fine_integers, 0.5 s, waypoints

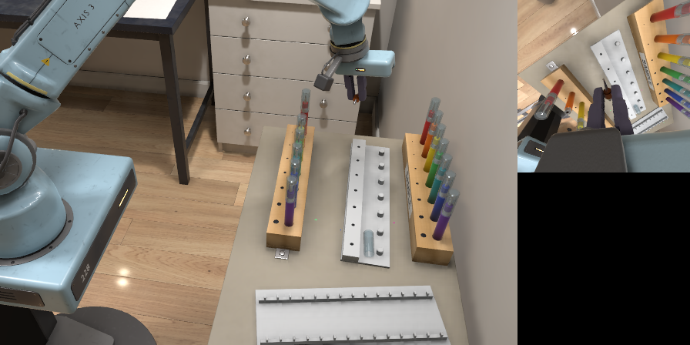R 609 332 162, 22 5 -97, 94 -29 20, 10. Camera 546 -500 684, -11 74 -67, 99 15 1
60907,33249,16193,24308,18159,3224,1041

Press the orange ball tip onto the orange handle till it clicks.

58756,33037,18601,25691,14808,7683,0
